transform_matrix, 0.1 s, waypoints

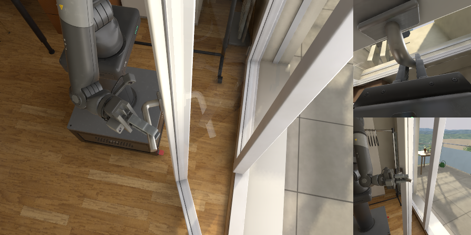R 384 -437 1096, 93 -37 7, -9 -4 99, 18. Camera 504 -658 1742, -10 38 -92, 98 20 -3
matrix: 0.365 -0.095 0.926 0.384 0.928 -0.045 -0.370 -0.437 0.076 0.994 0.072 1.096; gripper: 0.018

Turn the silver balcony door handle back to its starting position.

matrix: 0.377 -0.006 0.926 0.382 0.900 -0.232 -0.368 -0.436 0.217 0.973 -0.082 1.079; gripper: 0.000
